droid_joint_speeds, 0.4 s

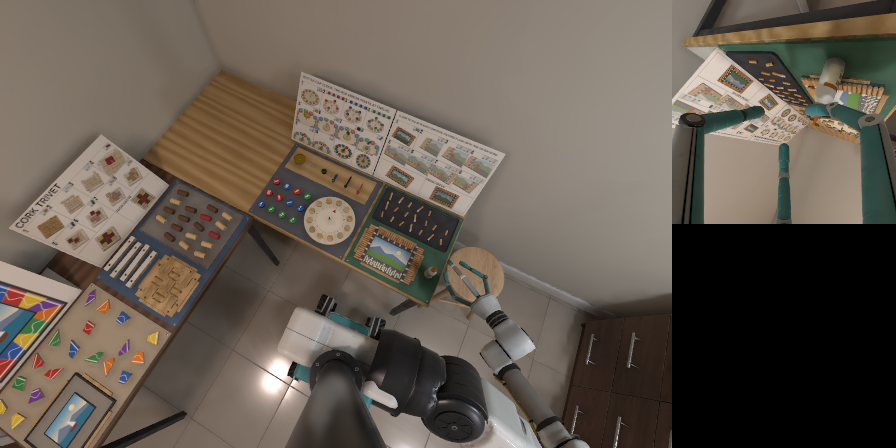R joints -47 71 -8 119 15 13 -59, 410 -264 128, 63 65 -42, -68 73 10, 61, tips 0 -36 199, 34 19 200, -31 18 199. Torso joints 485. Camera 23 10 1178, 33 15 -93, 39 -92 -1

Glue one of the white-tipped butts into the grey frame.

[0.72, 0.27, -0.56, 0.10, 0.19, -0.33, 0.28, 0.66, 0.000, 0.000, 0.000, 0.001, 0.000, 0.002, 0.000, 0.000, 0.000, 0.000]
